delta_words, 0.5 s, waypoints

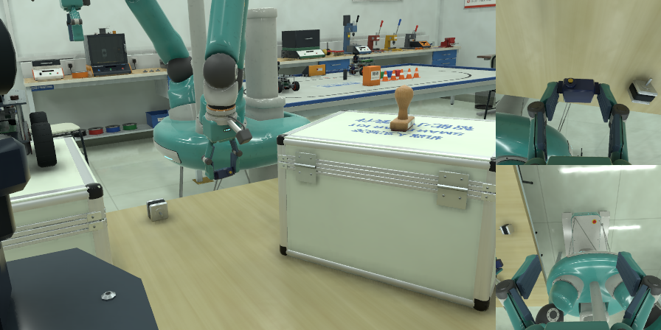R -462 12 1266, 0 100 0, -44 0 90, 96. L -73 309 1000, -5 98 20, -86 6 -51, 53. Camera 420, -1 29 96, 100 5 0

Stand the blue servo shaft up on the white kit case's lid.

R right 0 tipaway 0 L right 81 up 121 near 81 tipnear 24 ccw 11 tipright 23 close 15
